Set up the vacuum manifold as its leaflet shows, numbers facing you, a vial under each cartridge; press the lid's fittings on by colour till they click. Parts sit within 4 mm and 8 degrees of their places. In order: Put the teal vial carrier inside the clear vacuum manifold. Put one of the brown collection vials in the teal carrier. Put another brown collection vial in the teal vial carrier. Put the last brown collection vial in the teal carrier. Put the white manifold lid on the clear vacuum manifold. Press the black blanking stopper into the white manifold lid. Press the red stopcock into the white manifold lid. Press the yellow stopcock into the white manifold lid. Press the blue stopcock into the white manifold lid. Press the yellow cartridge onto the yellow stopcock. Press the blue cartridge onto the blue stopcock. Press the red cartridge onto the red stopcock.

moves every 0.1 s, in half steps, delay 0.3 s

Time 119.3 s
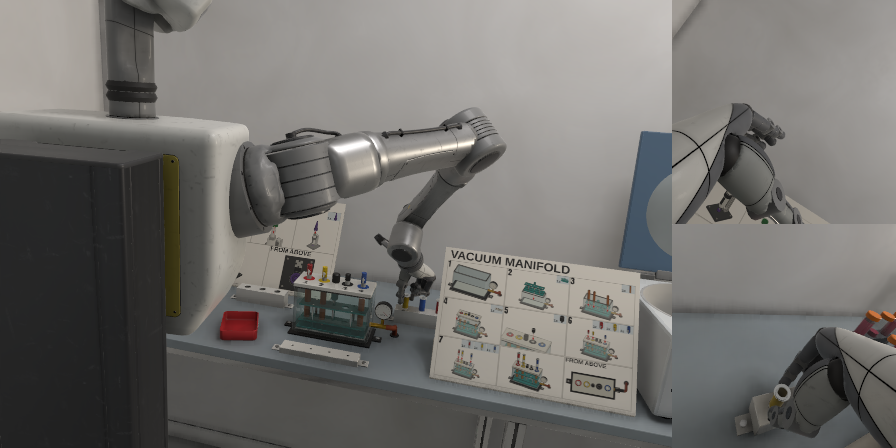C516 R558636566483596523580500560010t515531634i516569636m507547580r489544571e565521487 L422549566589516543535538414104t509510633i525388635m507387635r489387631e327607491

Rt500504500i500494500
Rt501504500i501494500
Rt500502499i501496498
R498496499t500503499i501496498m500500498r500500498
R498482499m500500497r500500497
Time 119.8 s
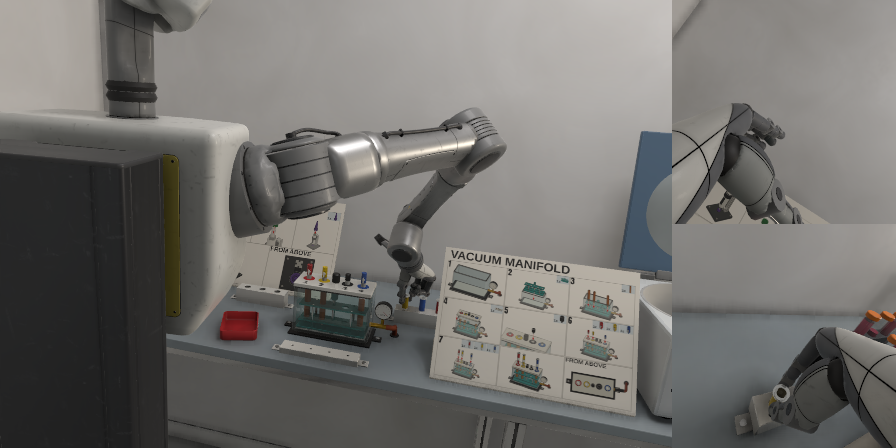C516 R559636566483596523580500560004t516534635i517562637m507547580r489544571e565522487 L422549566589516543535538414104t509510633i525388635m507387635r489387631e327607491

R497464498m500500497r500500497
R496440495500502500500m500500497r500501497
R492422494500506500500
R473408489500514500500
R451406482500522500500e489442491
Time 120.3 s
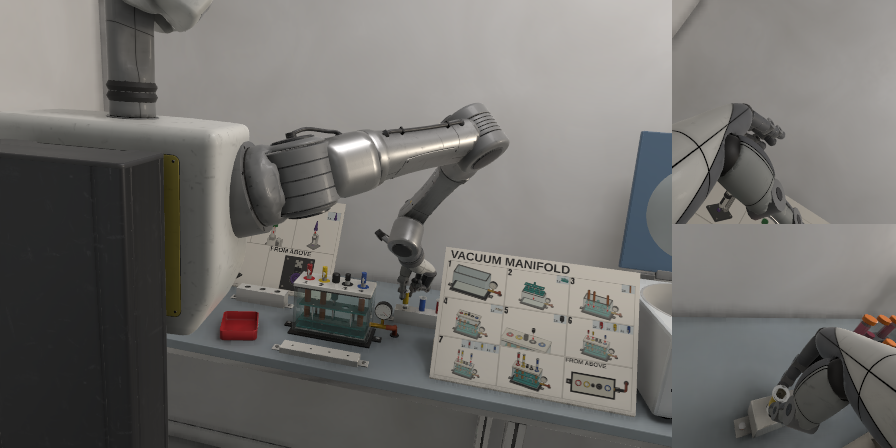C516 R558630566483596523581500559004t516534634i518562636m507547576r489544568e566517485 L422549566589516543535538414104t509510633i525388635m507387635r489387631e327607491

R430412476500526500500
R416420471497528500500
R409428467497528500500
R405434466497526500500
R401440464500526500500
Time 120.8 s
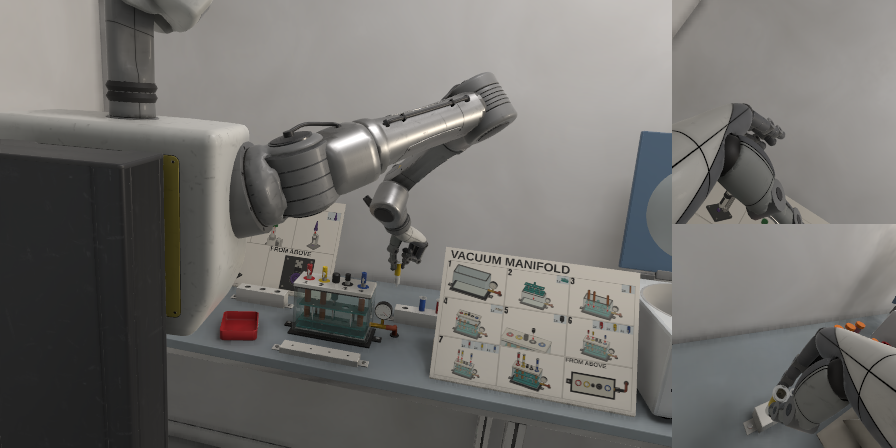C516 R546608562488596526590500543004t516534634i518562636m507547575r489545567e564504481 L422549566589516543535538414104t509510633i525388635m507387635r489387631e327607491

R399446464500528500500e445464548
R399452464497528500500
R400458466497526500500
R407468466497524500500
R418478469498520499500
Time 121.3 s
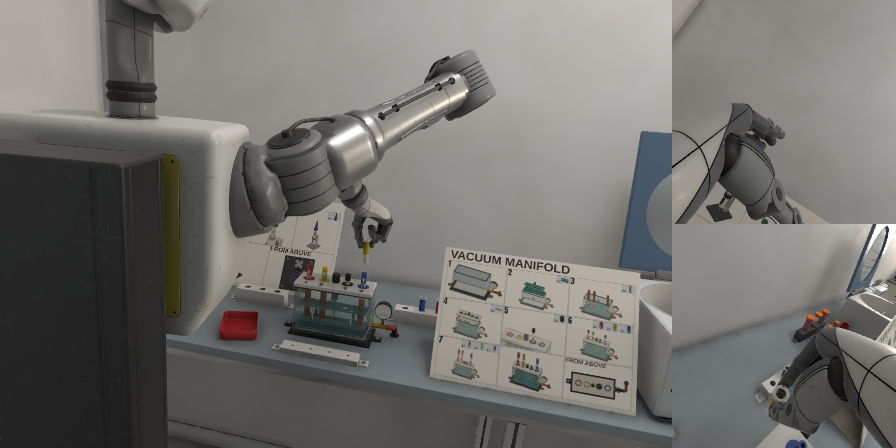C516 R522593553494596529598500521004t516534634i518562636m507547575r489545567e553494490 L422549566589516543535538414104t509510633i525388635m507387635r489387631e327607491

R431492475498516499500
R446504478499514502500
R465514486499510502500
R485518493
R495514496500502500500
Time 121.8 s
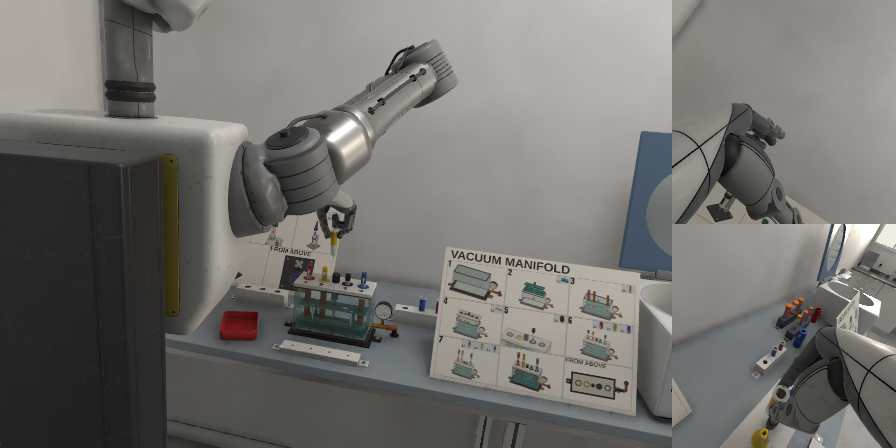C516 R503589546499596529600500504004t516534634i518562636m507547575r489545567e540493501 L422549566589516543535537414104t509510633i525388635m507387635r489387631e327607491

R500506497
hold
hold
hold
hold
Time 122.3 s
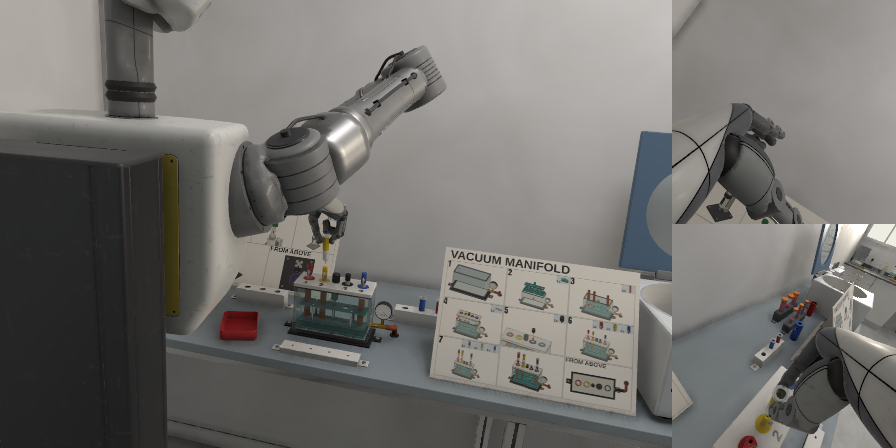C516 R501592546499596528600500501004t516534634i518562636m507547575r489545567e538495503 L422549566589516543535538414104t509510633i525388635m507387635r489387631e327607491

R502500497
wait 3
R501502498499500504500
R504504498499500507500
R505504496498500509500
R505502496499500507500
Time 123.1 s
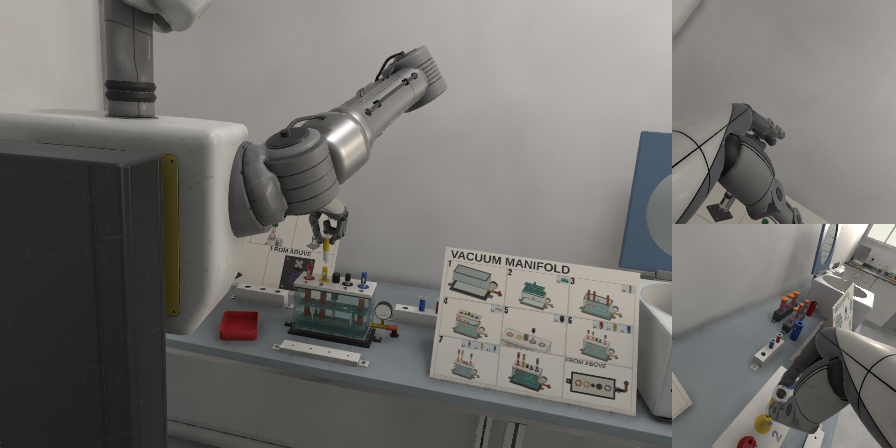C516 R501592545499596528600501501004t516534634i518562636m507547575r489545567e538495503 L422549566589516543535537414104t509510633i525388635m507387635r489387631e327607491

R503504500499500504500
R500506500
R498506499
R500504497
R501504496
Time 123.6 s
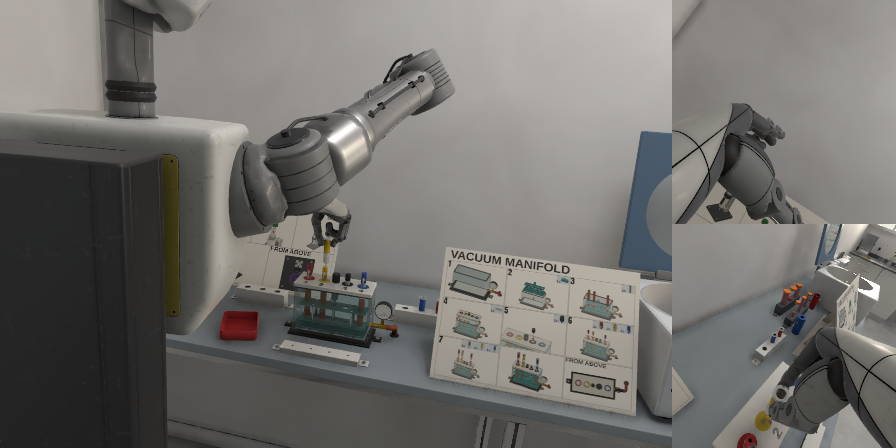C516 R502594546494596527600506501004t516534634i518562636m507547575r489545567e541496501 L422549566589516543535538414104t509510633i525388635m507387635r489387631e327607491

hold
hold
hold
Rt502511497i501491497
Rt503521493i503482493m500500498r500500499
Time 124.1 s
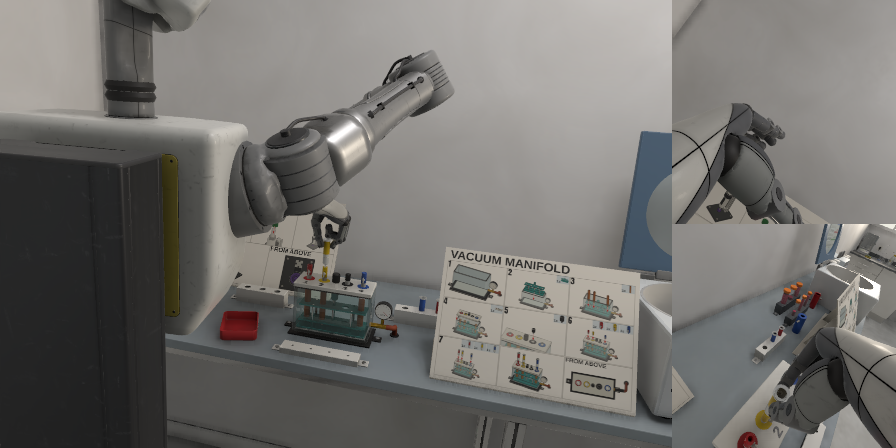C516 R502595545494596527600506501004t516534634i518561636m507547575r489545567e541497502 L422549566589516543535538414104t509510633i525388635m507387635r489387631e327607491

R498506499t504530488i505473487m500500497r500501497
R498510499t504529488m500500497
R498512499t504528489i505472487m500500497r500501497
R500512500t504528489m500500497r500501497
R500512500t504528489m500500497
R501512498t504528488m500501497r500501498
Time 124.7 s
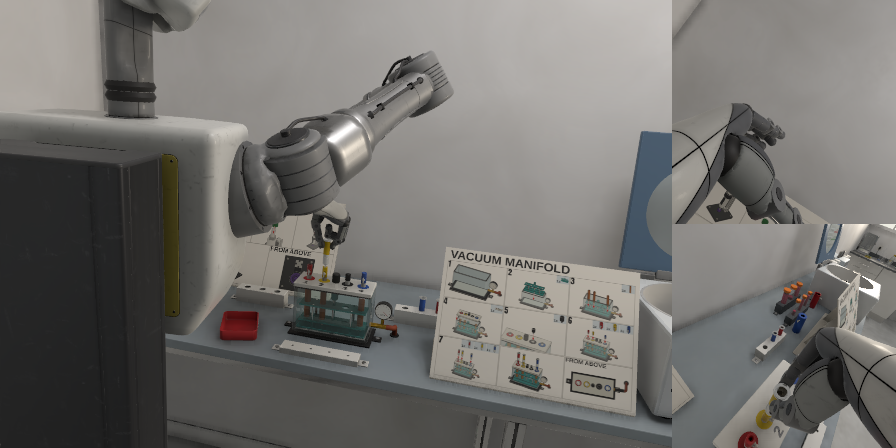C516 R502595545494596528600506501001t516536633i517561635m507547572r489546564e541497502 L422549566589516543535538414104t509510633i525388635m507387635r489387631e327607491

R501514498t504528488
R501512498t504529488
R500508497t504528489m500501499
Rt504528489
R498506499t504528489
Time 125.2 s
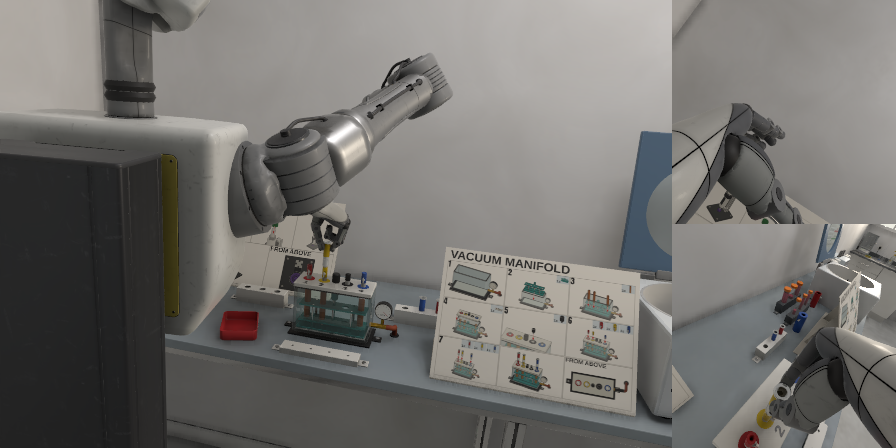C516 R502597546494596528600506501002t516536633i517561635m507548568r489547561e541498503 L422549566589516543535537414104t509510633i525388635m507387635r489387631e327607491

R500502500t504528489
R501496498t504528489e494494501
R500494497t504528489
R500494497t504528489
R498494499t504528488
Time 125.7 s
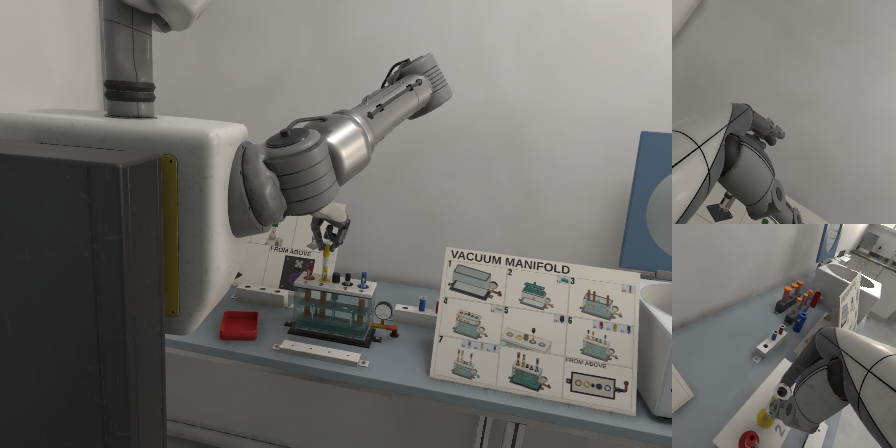C516 R502597546494596527600506501002t516536634i517561635m507549568r489547561e541497502 L422549566589516543535537414104t509510633i525388635m507387635r489387631e327607491

R500494497t504528488
Rt504528488
Rt503528488
Rt503528488
Rt502521492i504478491
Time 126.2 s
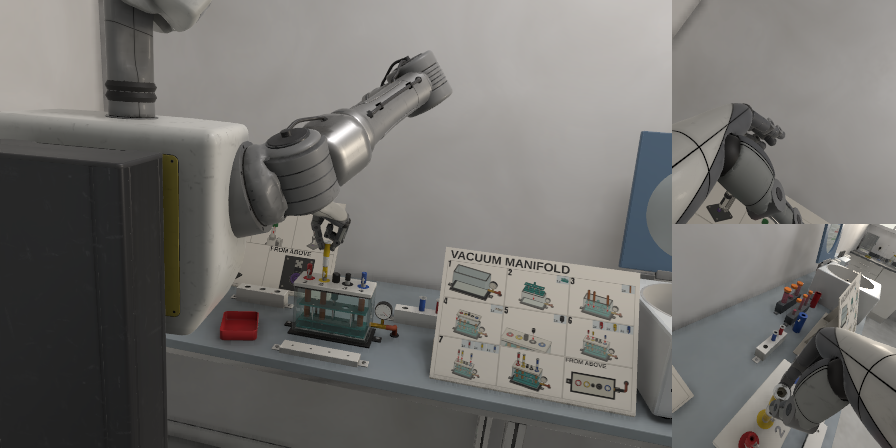C516 R502596546494596527600506501002t516536634i517561635m507549568r489547561e540497502 L422549566589516543535538414104t509510633i525388635m507387635r489387631e327607491

R498500499t501507498i501492498
R498504499t500499500i500501500
hold
hold
Rt500500499i500501500
R500498497t500498500i500503500
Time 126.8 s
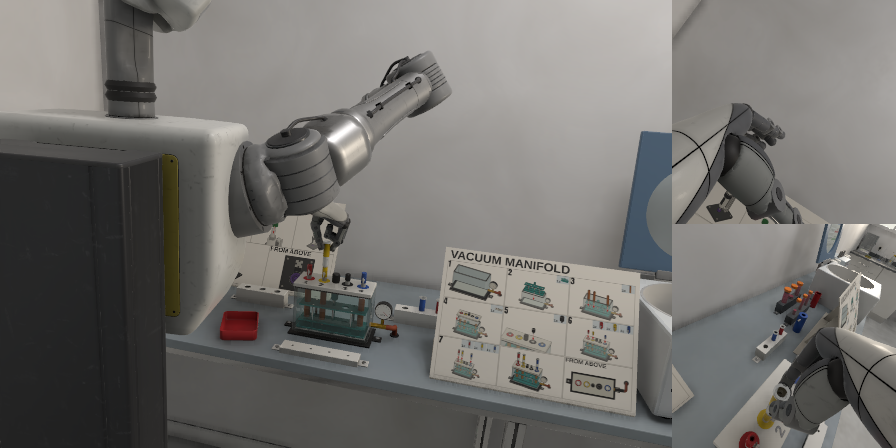C516 R502596546494596527600506501005t516534634i517563636m507549568r489547561e540497503 L422549566589516543535538414104t509510633i525388635m507387635r489387631e327607491

R500482497t499494500i499509499m500499503r500499503
R502464497t499490500i499512499m500499505r500499505
R513446500500504500500t499493501i499509500m500498508r500499506
R528444504500508500500t500497500m500499504r500499506
R556476513501514498500t500501500m500500502r500498505
R585514521501520498500t500502500m500500502r500498504
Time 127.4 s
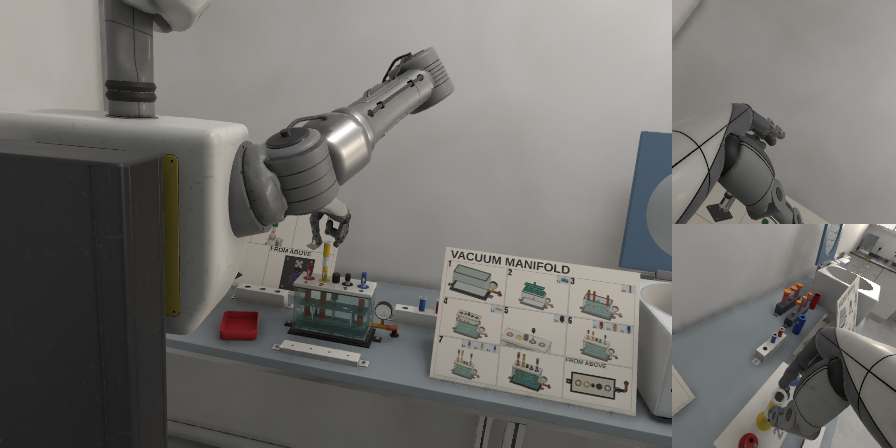C516 R503590546494596527600506500019t514526634i516574635m507548573r489546565e542494500 L422549566589516543535537414104t509510633i525388635m507387635r489387631e327607491

R602542526500524497500
R602550526500526497500e525536497
R596554524500526497500m499500502e519536502
R592556521501524496500m499500502
R592558521501524496500m500500502
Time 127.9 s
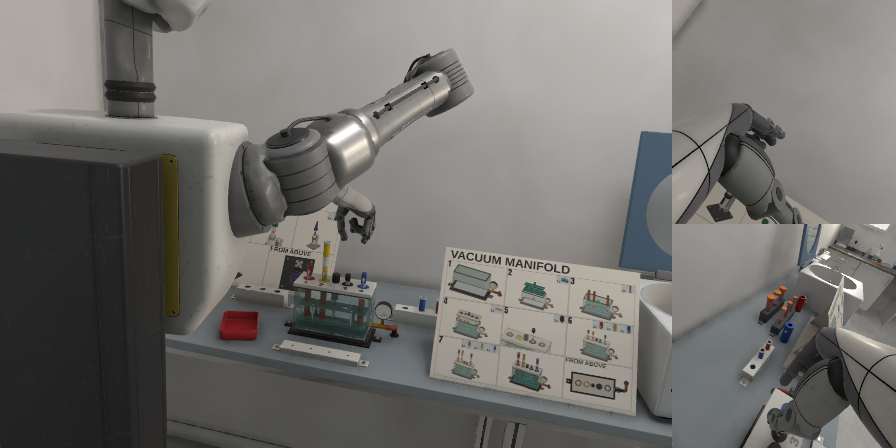C516 R523594551500596527598505483018t515527634i516575636m507547576r489543571e550497495 L422549566589516543535537414104t509510633i525388635m507387635r489387631e327607491

R591560523502524497500m500500503
R591562523502524497500
R590566521500524497500
R584566519500524497500
R577566519501524496500
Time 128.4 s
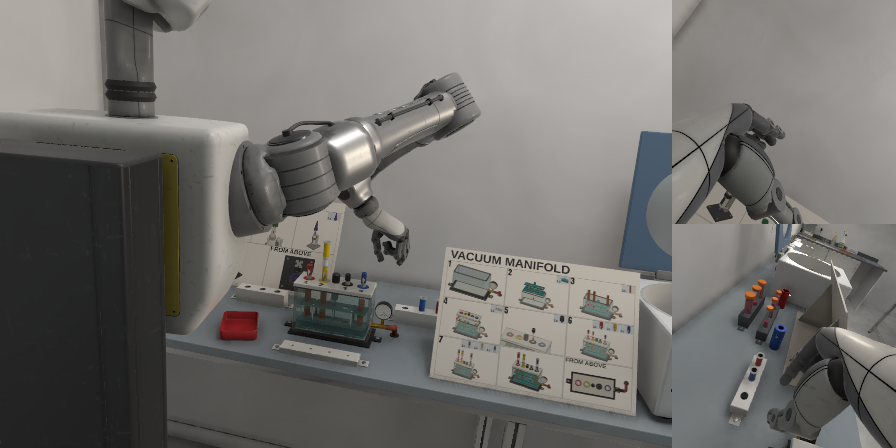C516 R548609558508596526592502462018t515527634i516575636m507546580r489543571e554509496 L422549566589516543535538414104t509510633i525388635m507387635r489387631e327607491

R566564516502522497500
R553562513501518498500
R529558508501510498500
R510552503501506498500
R500540500
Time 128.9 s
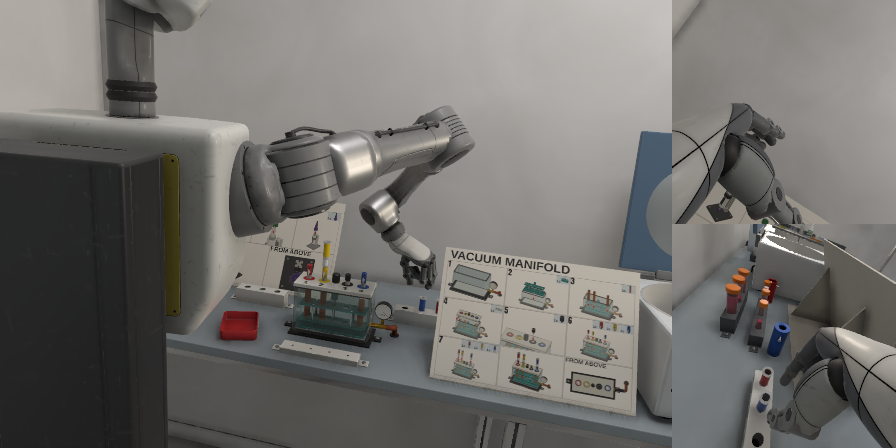C516 R567626563515596523583500444018t515527634i516575636m507546580r489543571e553525500 L422549566589516543535538414104t509510633i525388635m507387635r489387631e327607491

R498528499
R497516498
hold
hold
R498498499
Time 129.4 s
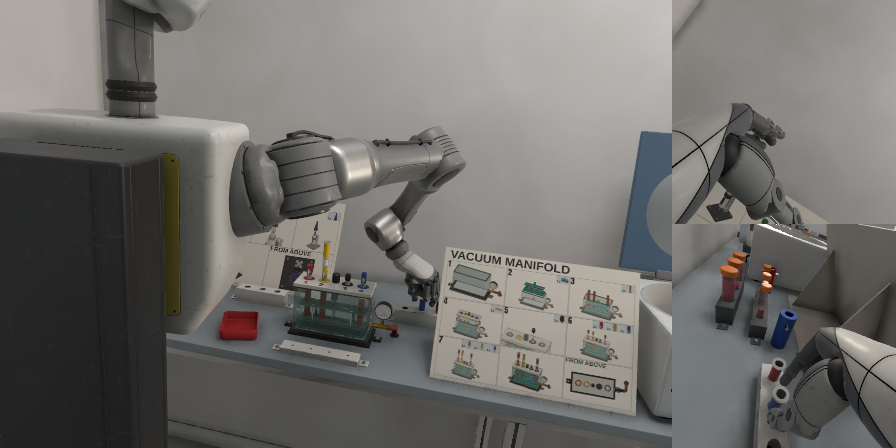C516 R569636563516596523581500442018t515527634i516575636m507546580r489543571e551533503 L422549566589516543535538414104t509510633i525388635m507387635r489387631e327607491

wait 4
R497496498
hold
hold
hold
Rt501503500i500496500
Rt501504500i500494500
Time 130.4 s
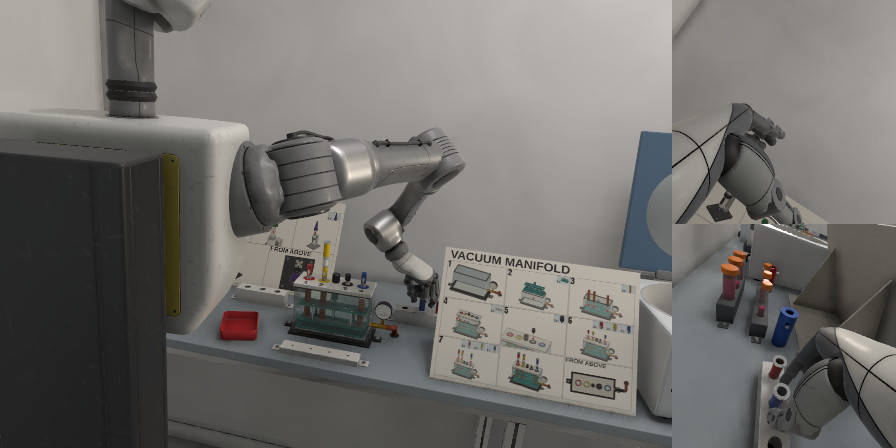C516 R569636563516596523582500442018t515527634i516575636m507546580r489543571e551533503 L422549566589516543535538414104t509510633i525388635m507387635r489387631e327607490

Rt501504500i500494500
Rt500504500i500494500
Rt500503500i500494500
Rt501503500i501494499
Rt501503500i501493499
Rt501504500i501494500
Rt500499500i499500500
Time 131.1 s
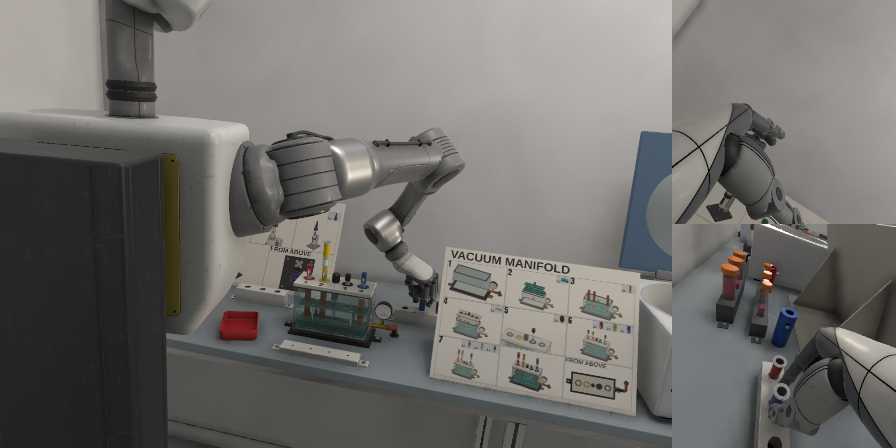C516 R569636563516596523582500442007t516533634i517566636m507547580r489543571e551533503 L422549566589516543535538414104t509510633i525388635m507387635r489387631e327607490

Rt500503499i500498499m500500498r500500499
Rt500503499m500500497r500500498
Rt501506499i501496499r500500497
R498488499m500500497
R497472498m500500497r500501498
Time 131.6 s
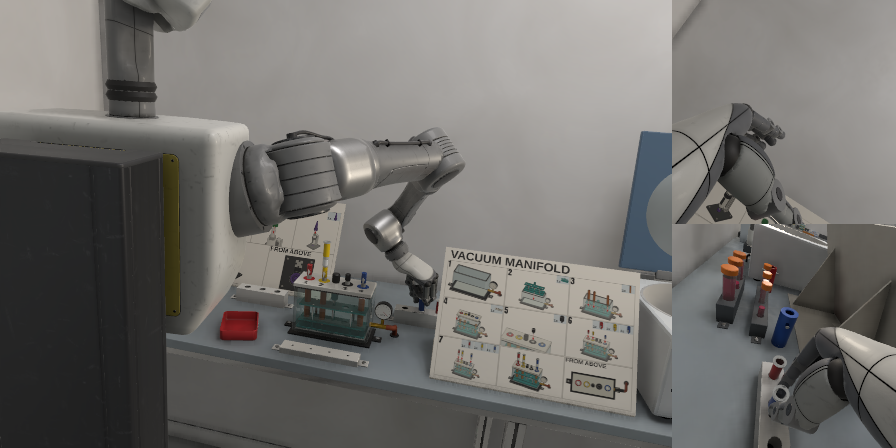C516 R569636563516596523582500442005t516534634i517563635m507547580r489543570e551533503 L422549566589516543535538414104t509510633i525388635m507387635r489387631e327607490

R497450498500498500500t500504499
R496428495500496500500t500504499e507452491
R487410490500490500500e509434485
R469402481500480500500
R449402471500474500500
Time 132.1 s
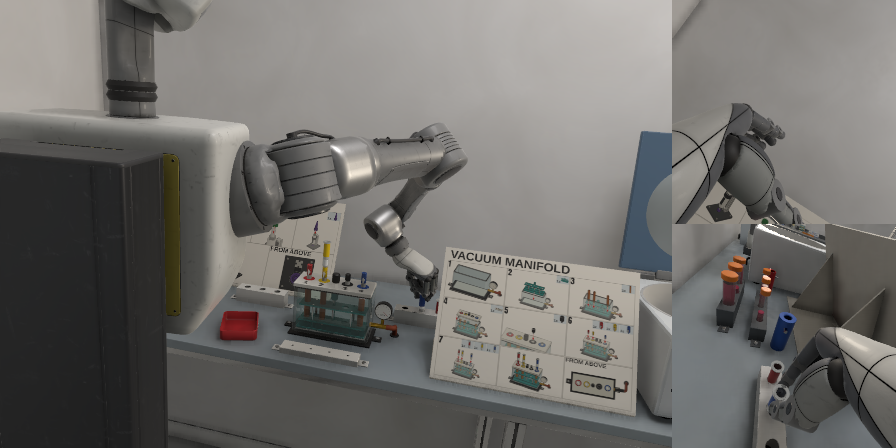C516 R568630563516596523582500443003t516535634i518563636m507547575r489544567e553526501 L422549566589516543535538414104t509510633i525388635m507387635r489387631e327607491

R435408463498472499500
R426416458498474499500
R419424455497474500500
R416432452499474502500
R412440450499472502500
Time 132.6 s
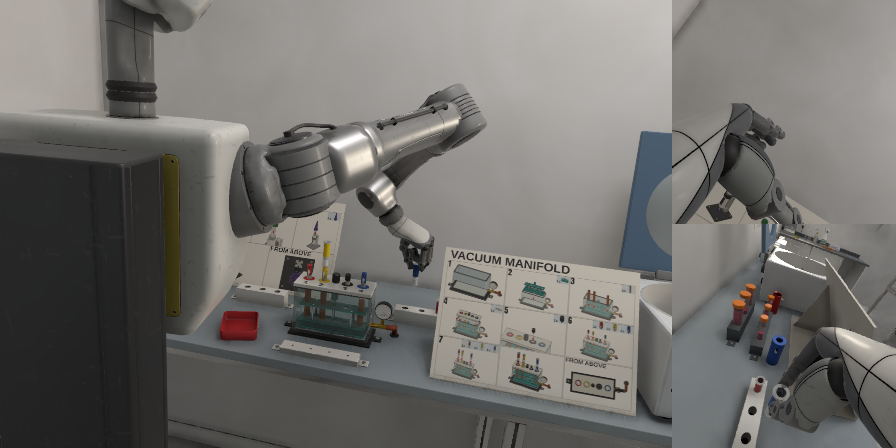C516 R558606557512596526592500460003t516535634i518563636m507547575r489544567e557506491 L422549566589516543535538414104t509510633i525388635m507387635r489387631e327607491

R416450452498474499500e490462490
R422460454498478499500e484466498
R429476460497482500500e484476505
R440492466499484502500e484488511
R459506478499488502500
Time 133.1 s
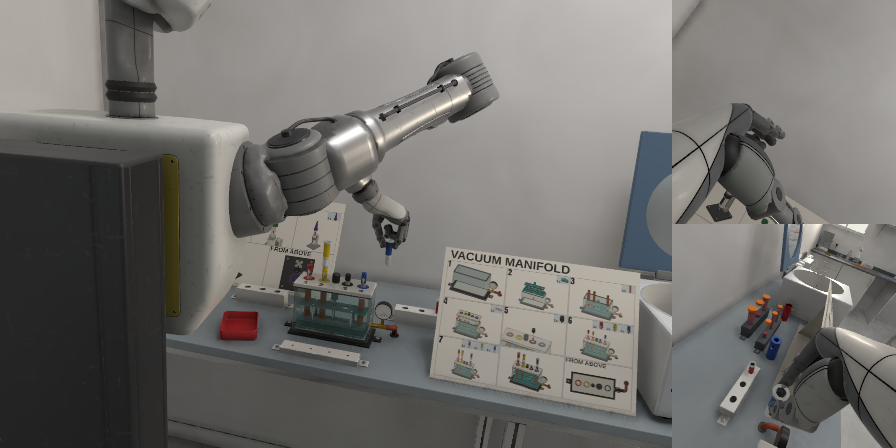C516 R537591546506596528598499482003t516535634i518563636m507547575r489544567e557494486 L422549566589516543535538414104t509510633i525388635m507387635r489387631e327607491

R478516486499492502500
R492518494
R498510496
hold
hold
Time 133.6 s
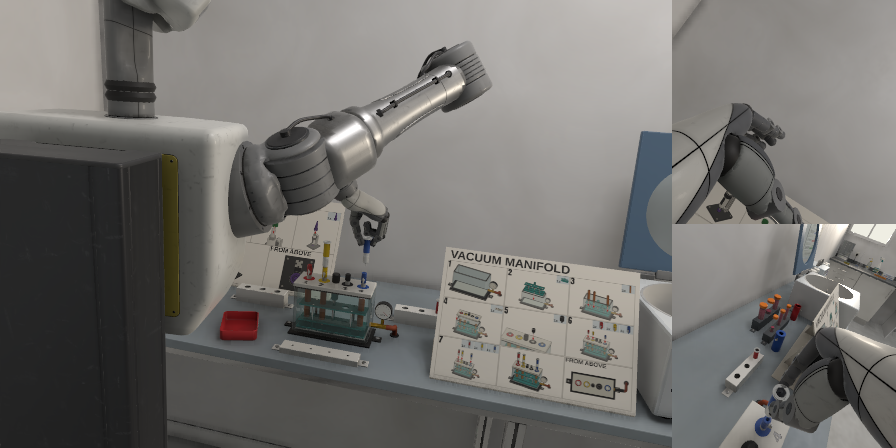C516 R525591540502596528600500493003t516535634i518563636m507547575r489544567e554494488 L422549566589516543535538414104t509510633i525388635m507387635r489387631e327607491

hold
R501504498
R502508497499500502500
R502508497
R501506496
R500506497
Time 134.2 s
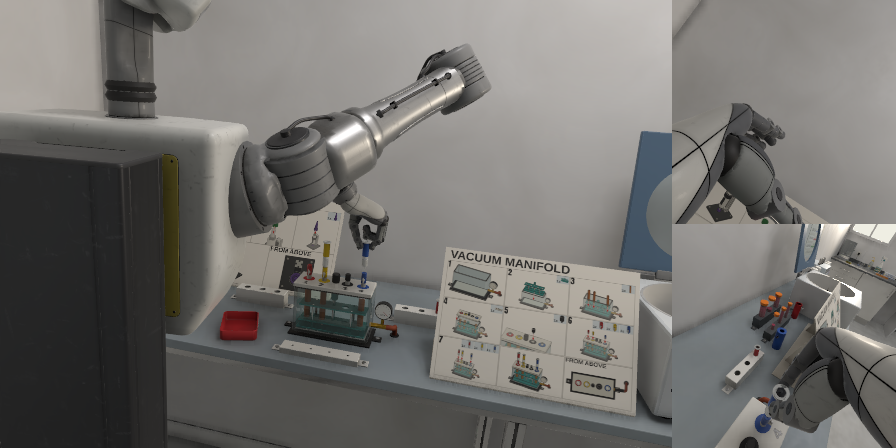C516 R526592539502596528600500493003t516535634i518563636m507547575r489544567e555494488 L422549566589516543535538414104t509510633i525388635m507387635r489387631e327607491

R500506497
hold
hold
hold
Rt501510497i502489496r500500499
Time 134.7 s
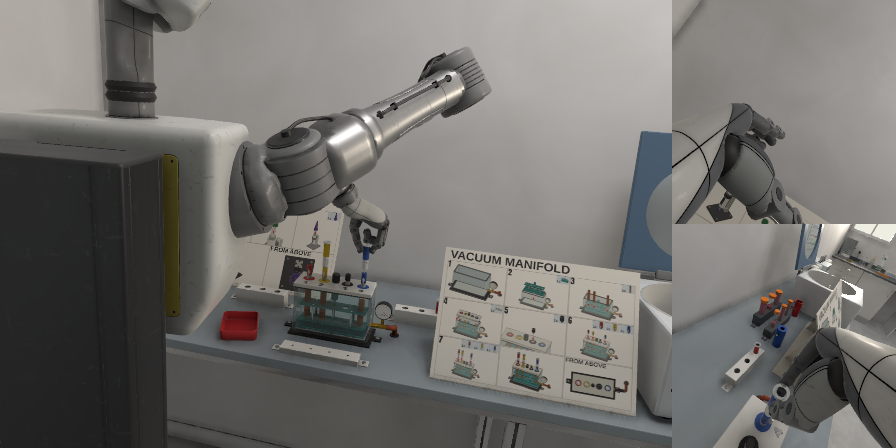C516 R526594539501596528600501493003t516535634i518563636m507547575r489544567e555495488 L422549566589516543535538414104t509510633i525388635m507387635r489387631e327607491

Rt502520494i503479492m500500498r500500498
R498506499t503529489i505471486m500500497r500500497
R498510499t503529488m500500497
R498512499t503529488m500500497r500501497
R501512498t503529488m500500497r500501497
R501512498t503528488m500500497
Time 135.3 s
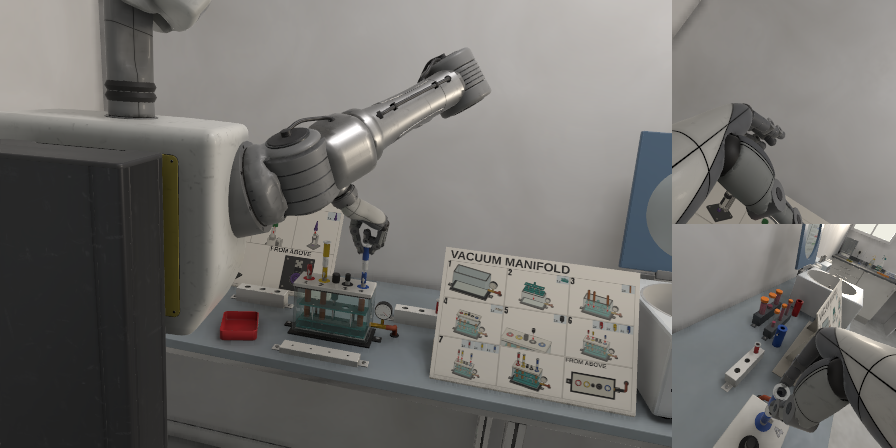C516 R526595539501596528600501493001t516536634i517561635m507547573r489545564e555496489 L422549566589516543535538414104t509510633i525388635m507387635r489387631e327607491

R501512498t503528488m500501497r500501498
R500514497t503528488
Rt503528488
R500508497t503528489m500501499
Rt503528489
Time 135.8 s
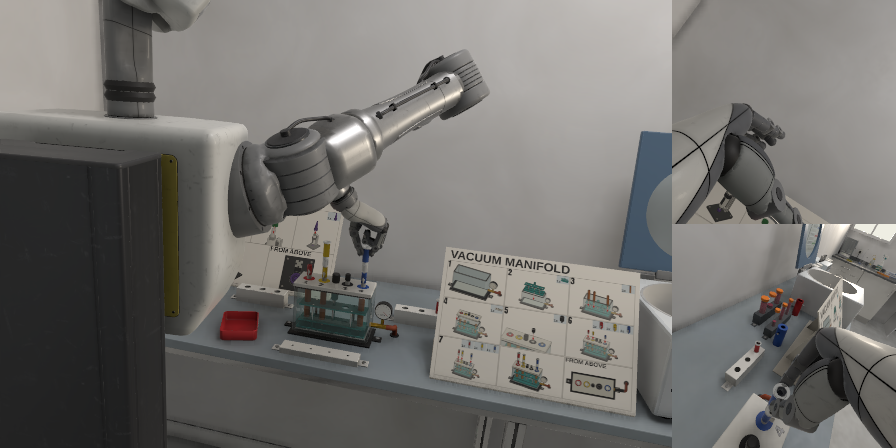C516 R526596539501596528600501493002t516537634i518561635m507548568r489546561e555497490 L422549566589516543535537414104t509510633i525388635m507387635r489387631e327607491

R500506497t503528489
R501502498t503528489
R500496500t503528489
R498494499t503528488
R500494497t503529488
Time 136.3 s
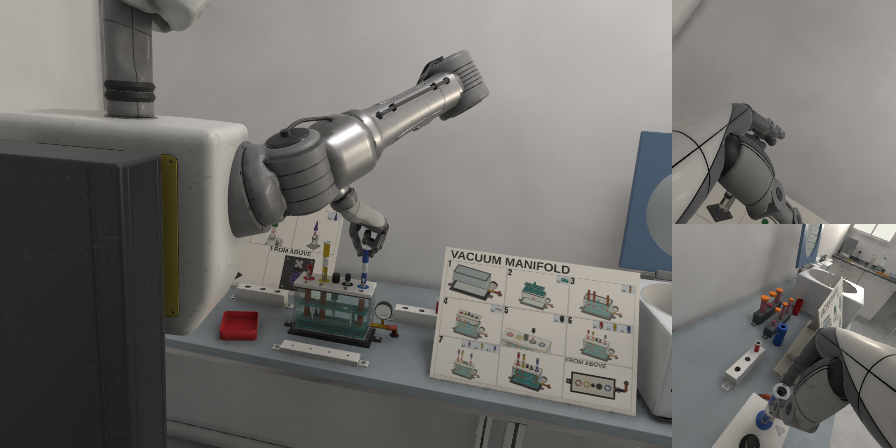C516 R526596539501596528600501493002t516536634i518561635m507549568r489546561e555497489 L422549566589516543535538414104t509510633i525388635m507387635r489387631e327607491

R500494497t503529488
Rt503529488
Rt503529488i505472486
Rt503529488
Rt503529488
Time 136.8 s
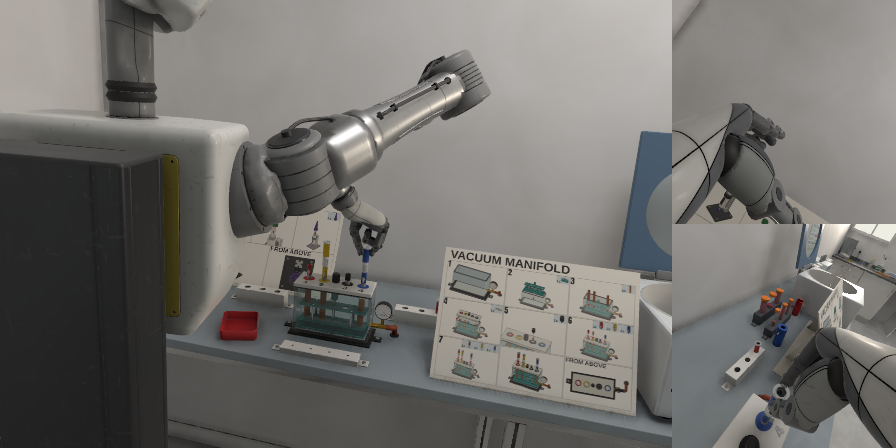C516 R526596539501596527600501493002t516536634i518561635m507549568r489546561e555496489 L422549566589516543535538414104t509510633i525388635m507387635r489387631e327607491

Rt502522492i503478490
Rt501508498i501492497
R498502496t500499500i499500500
Ri496501500
Rt500499500i499501500
Ri499501500
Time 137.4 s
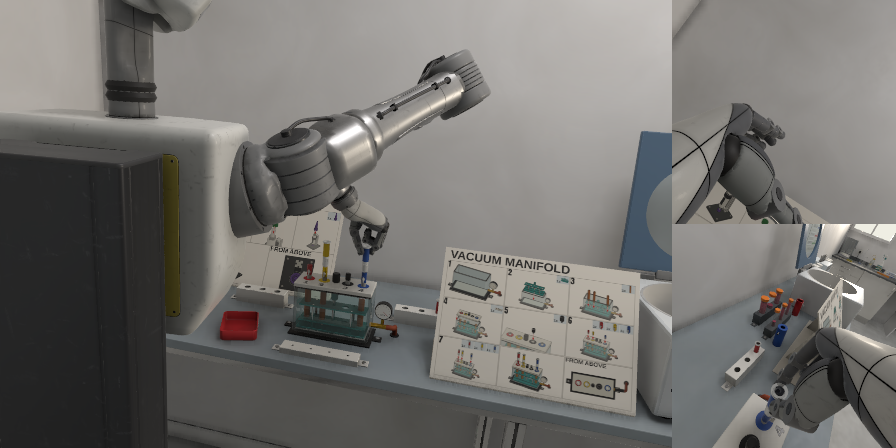C516 R526596539501596527600501493004t516535634i520562636m507549567r489546561e555496489 L422549566589516543535538414104t509510633i525388635m507387635r489387631e327607491

R498496499t500498499i499502499
R498482499t499494499i498508499m500498503r500499503
R500466500t499491500i498512499m500500505r500498506
R504448505500502500500t499494500i499509500m500500507r500497507
R511442516500506500500t499498501m500500505r500498507
R528472542500512500500
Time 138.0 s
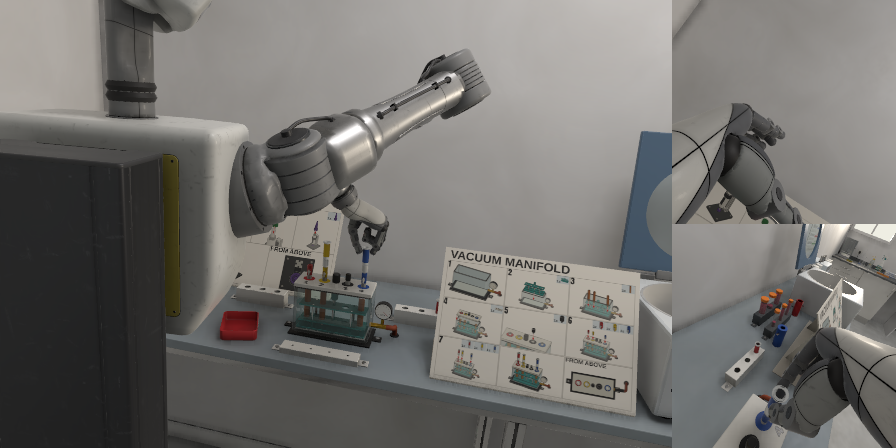C516 R526593539501596527600501493014t515529633i517570635m507548570r489545563e555495488 L422549566589516543535537414104t509510633i525388635m507387635r489387631e327607491

R551510565500518500500m500500502r500500503e490516523
R566542571501520498500m500500502
R571550565501522498500m500500502
R575558550501522498500m500500502
R579560541503522500500m500500502
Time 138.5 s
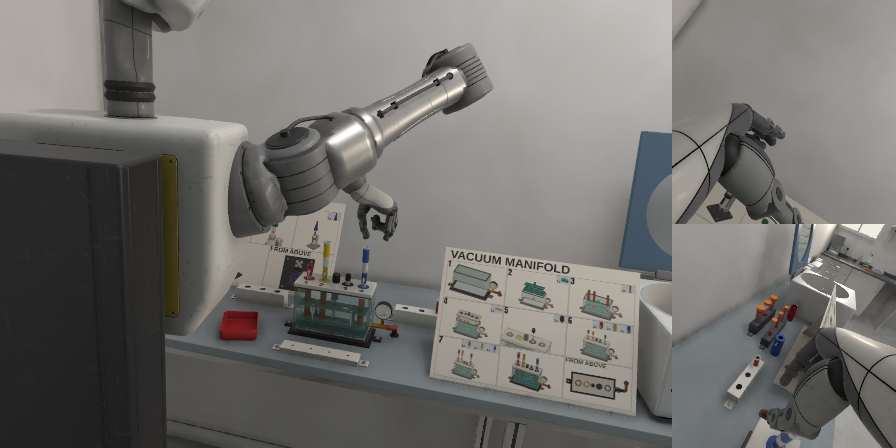C516 R535590551504596527598501482018t515527634i517575635m507548576r489543571e555495489 L422549566589516543535537414104t509510633i525388635m507387635r489387631e327607491

R584564529503522500500m500500502
R584566522501522498500m500500502
R583568514502522497500
R584570507502522497500m500500502
R579570496501520498500
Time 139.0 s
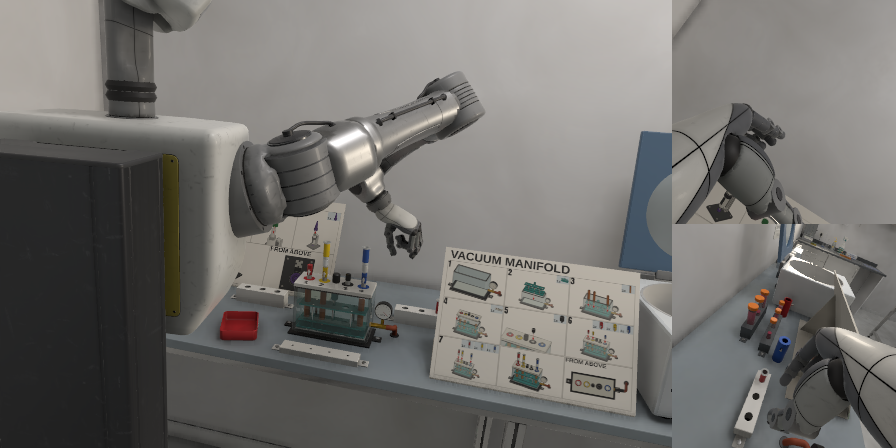C516 R556606562509596525593501462018t515527634i517575635m507547579r489543571e555509495 L422549566589516543535538414104t509510633i525388635m507387635r489387631e327607491

R574568489501520498500
R563564483503518500500
R549560485503516500500
R530556488501510498500
R511550493
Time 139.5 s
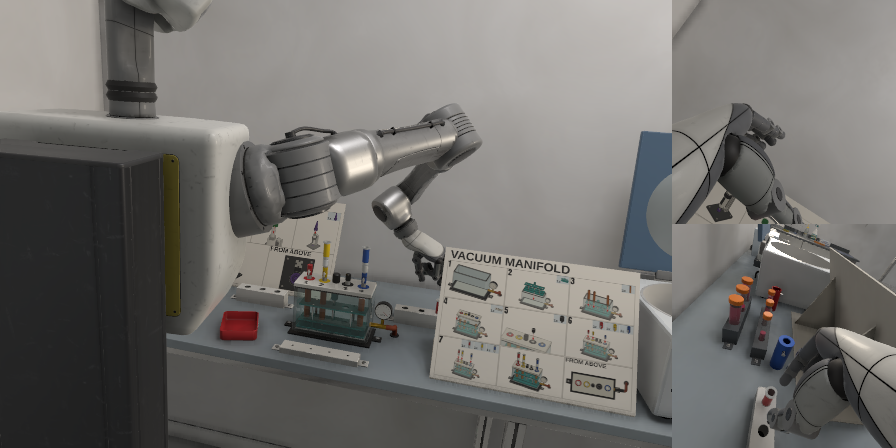C516 R575623562514596523584500446018t515527634i517575635m507547580r489543571e557523497 L422549566589516543535538414104t509510633i525388635m507387635r489387631e327607491

R500538497
R498526496
R497512498
R500504497
hold
